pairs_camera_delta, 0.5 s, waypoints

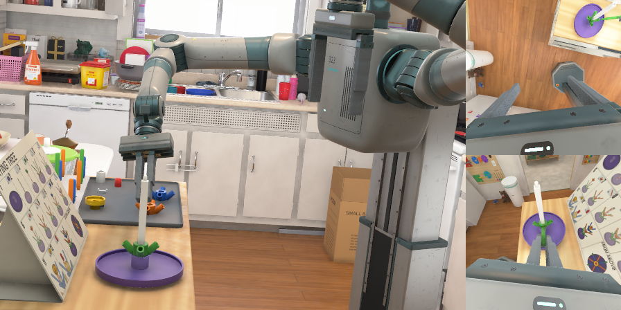R -213 98 1710, 1 84 -54, -99 8 10, 12. L 187 -99 1324, -9 97 22, -42 -23 88, 128. Camera 1519, 9 -97 -22

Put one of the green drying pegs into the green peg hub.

R: position x=+0 y=+15 z=-8 rotation rx=+0.4 ry=+0.0 rz=+0.3 grip=-11 | L: position x=+0 y=+0 z=+0 rotation rx=+0.0 ry=+0.0 rz=+0.0
